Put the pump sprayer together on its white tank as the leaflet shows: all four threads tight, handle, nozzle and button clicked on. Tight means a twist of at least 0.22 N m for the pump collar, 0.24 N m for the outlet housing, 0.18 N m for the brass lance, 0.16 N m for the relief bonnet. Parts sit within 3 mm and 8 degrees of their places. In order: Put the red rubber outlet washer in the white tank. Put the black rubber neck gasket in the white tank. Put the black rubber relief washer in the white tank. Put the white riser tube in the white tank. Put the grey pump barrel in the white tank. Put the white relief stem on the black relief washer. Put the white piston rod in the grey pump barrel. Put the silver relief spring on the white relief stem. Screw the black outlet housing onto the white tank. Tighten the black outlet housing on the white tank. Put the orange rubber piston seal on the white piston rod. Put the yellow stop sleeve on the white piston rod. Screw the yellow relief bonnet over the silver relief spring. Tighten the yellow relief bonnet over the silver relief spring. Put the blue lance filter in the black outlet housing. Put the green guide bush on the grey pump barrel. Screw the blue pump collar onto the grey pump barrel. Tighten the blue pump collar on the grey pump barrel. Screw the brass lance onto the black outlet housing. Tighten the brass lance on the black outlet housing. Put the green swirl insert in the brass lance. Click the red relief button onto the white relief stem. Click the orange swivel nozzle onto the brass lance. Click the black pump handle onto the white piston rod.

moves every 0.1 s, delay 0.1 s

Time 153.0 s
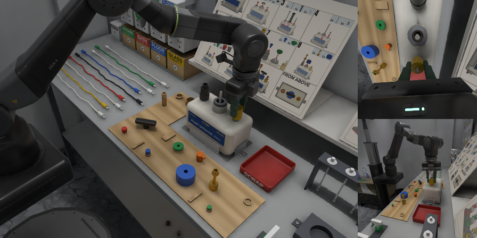C540 R545648430500600500581500558032e459554423

R498501500500555500500
R498501500500555501500
R498501500500555501500
R499501501500555500500
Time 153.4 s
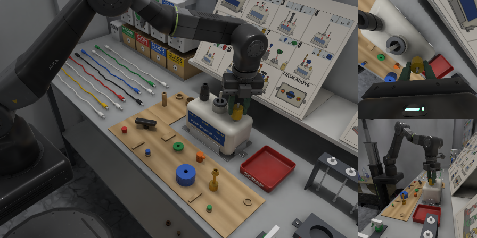C540 R545648430500600500598500483032e459554423

R499501501500555501500
R499501501500555501500
R499501500500552500514
R499501500500533500509
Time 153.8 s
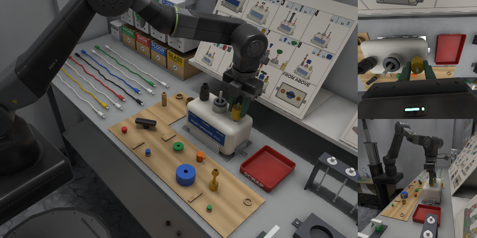C540 R545648430500600500564500424032e459554423

R499501500500513500500
hold
hold
hold
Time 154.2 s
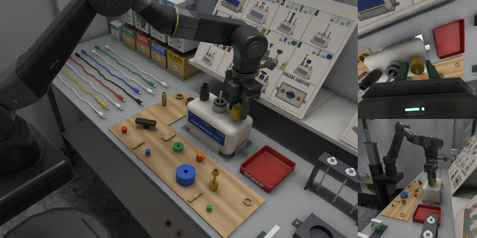C540 R545649430500600500548500412041e459554423

R499498500500496500500
R499499500500477500500
R498499500500456500500
R498499500500446500500
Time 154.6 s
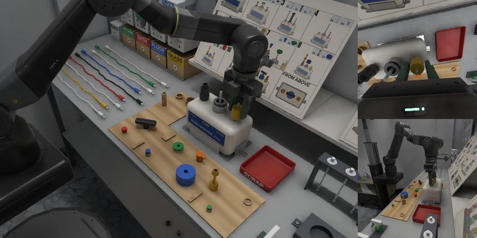C540 R545649430500600500574500432041e459554423

R499499500500445500500
R499499500500444500500
R499499500500444500500
R498499500500444500500
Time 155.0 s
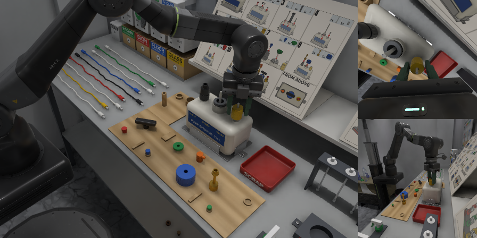C540 R545649430500600500600500497041e459554423

R498499500500444500500
R499499500500444500500
R499499500500444500500
R499499500500444501500
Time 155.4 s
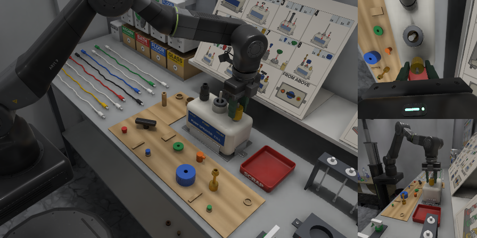C540 R545649430500600500570500572041e459554423

R498499500500444501500
R498499500500445500500
R499499500501445500500
R499499500501444500500
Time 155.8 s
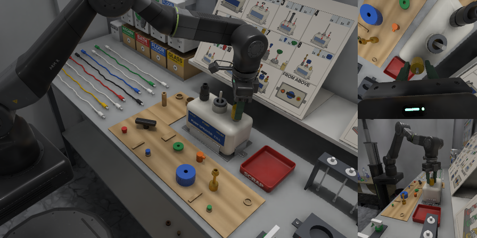C540 R545649430500600499495500600041e459554423

R499499500500444500500
R498498500500444499500
R498499500500444500500
R499499500500444500500
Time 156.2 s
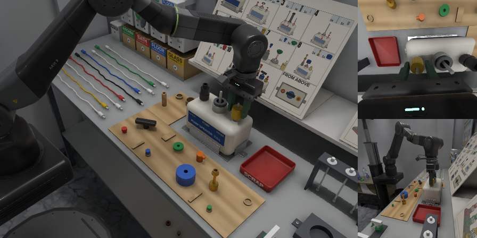C540 R545649430500600500423500564041e459554423

R499499500500444500500
R499499500500444500500
R499499500500448500500
R499499500500467500500
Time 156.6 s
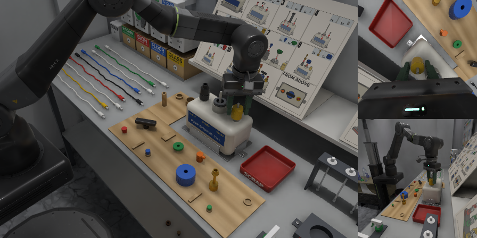C540 R545649430500600500402500479041e459555423

hold
hold
R498499500500500499493
hold
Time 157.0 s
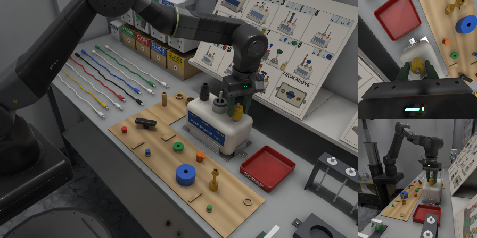C540 R545649430500600500405500469041e459554423

hold
hold
R499499500500500500493
R499499500500500500493
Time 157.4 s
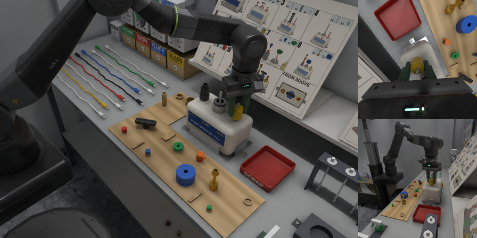C540 R545649430500600499405500469032e459554423

hold
hold
R499499500500500500493
R499499500500500500504
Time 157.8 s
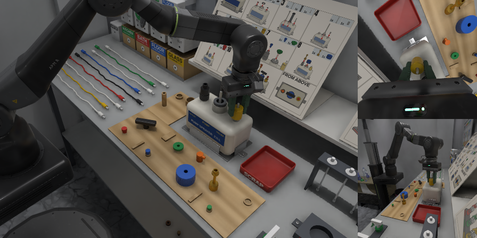C540 R545649430500600500405500469032e459554423

hold
hold
hold
hold
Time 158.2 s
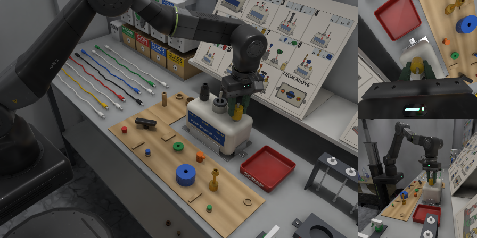C540 R545649430500600500405500469032e459554423

hold
R499499500500523500500
R499499500500546500500
R499499500500555500500
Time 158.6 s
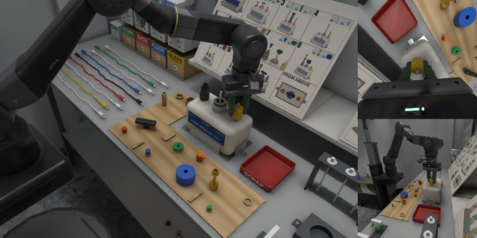C540 R545649430500600500400500501032e459554423

R499499500500556500500
R499499500500556500500
R499499500500556500500
R499499500500556500500
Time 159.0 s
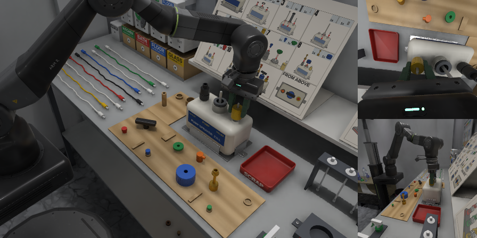C540 R545649430500600500425500566032e459554423

R499499500500556500500
R499499500500556500500
R498499500500556500500
R498499500500556500500
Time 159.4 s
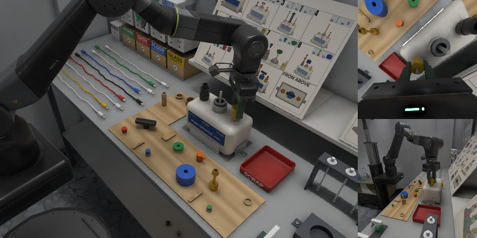C540 R545649430500600500498500600032e459555423

R498499500500556500500
R498499500500556500500
R499499500500556500500
R499499500500556500500
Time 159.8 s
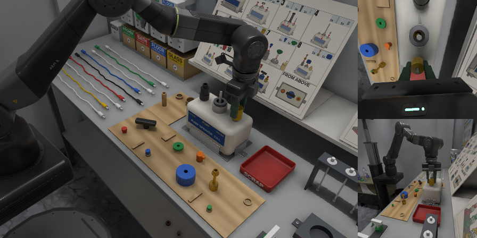C540 R545649430500600500572500569032e459554423

R499499500500556500500
R499499500500556500500
R499499501500556500500
R499499501500556500500
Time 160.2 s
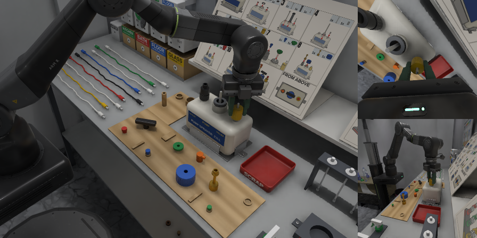C540 R545649430500600500599500484032e459554423

R499499501500555500500
R499499500500556500500
R499499500500552500514
R499499500500533501510
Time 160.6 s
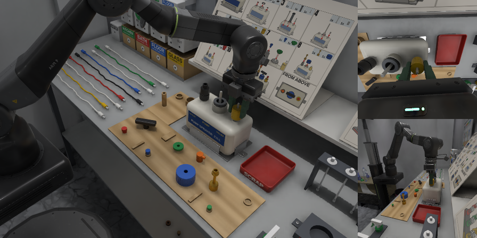C540 R545649430500600500557500418032e459554423

hold
R499499500500502500500
hold
hold
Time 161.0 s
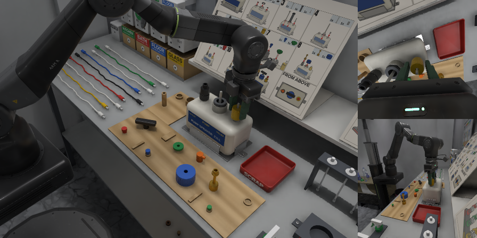C540 R545649430500600500548500412042e459554423

R499499500500496500500
R499499500500477500500
R498499500500457500500
R498499500500446500500
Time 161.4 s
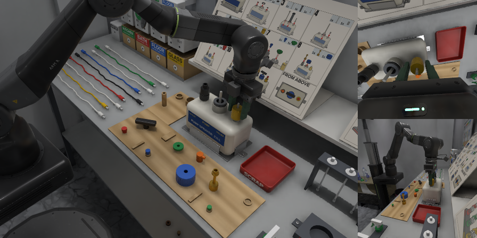C540 R545649430500600500566500425042e459554423

R498498500500444500500
R499499500500444500500
R499499500500444500500
R499499500500444500500
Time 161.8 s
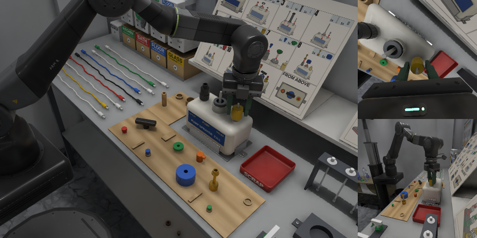C540 R545649430500600500600500497042e459554423

R498499500501444500500
R498499500501444500500
R499499500500444500500
R499499500500444500500
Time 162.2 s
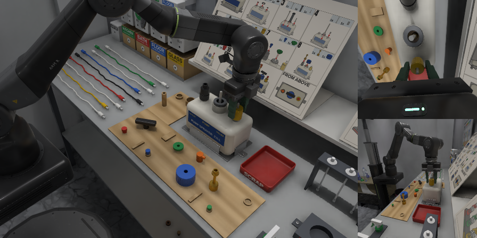C540 R545649430500600500562500578042e459554423

R499499500500445500500
R498499500500445500500
R498499500500444500500
R499499500500444500500
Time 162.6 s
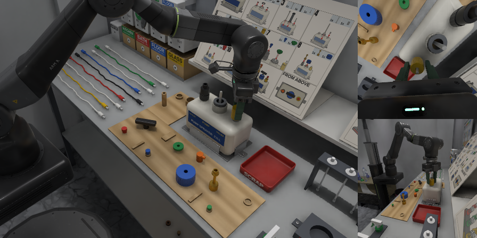C540 R545649430499600500495500600042e459555423

R499498500500444500500
R499499500500444500500
R498499500500444500500
R498499500500444500500
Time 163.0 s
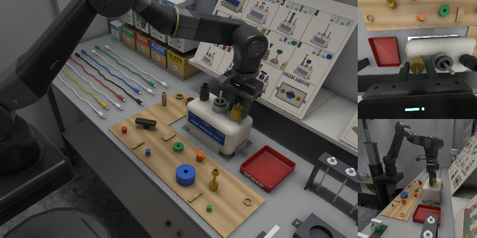C540 R545649430500600499423500564042e459555423

R499499500501444500500
R499499500501444500500
R499499500500448499500
R498498500500467499500
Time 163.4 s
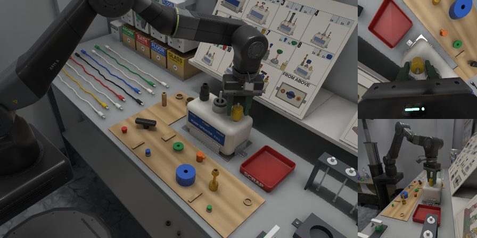C540 R545649430500600500401500488042e460555423

hold
hold
R499499500500500500493
hold
